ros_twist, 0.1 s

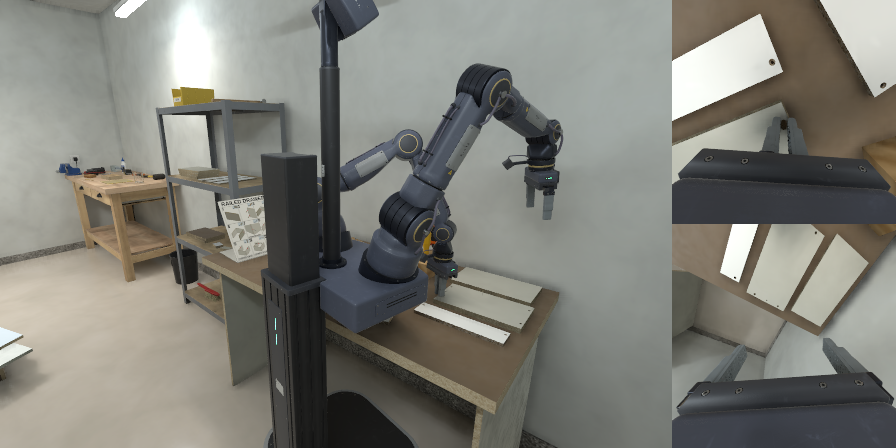R 498 -329 356, 13 -3 -99, 70 71 7, 110. L 362 -106 35, 0 0 -100, 28 96 0, 10. Base. Camera -573 -764 597, 57 77 -27, 80 -59 -1

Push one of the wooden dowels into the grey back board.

right_twist: {linear: {x: 0.000, y: 0.000, z: 0.000}, angular: {x: 0.00, y: 0.00, z: 0.00}}
right_gripper: {position: 0.110}
left_twist: {linear: {x: 0.000, y: 0.000, z: 0.000}, angular: {x: 0.00, y: 0.00, z: 0.00}}
left_gripper: {position: 0.020}
cmd_vel: {linear: {x: 0.000, y: 0.000}, angular: {z: 0.00}}
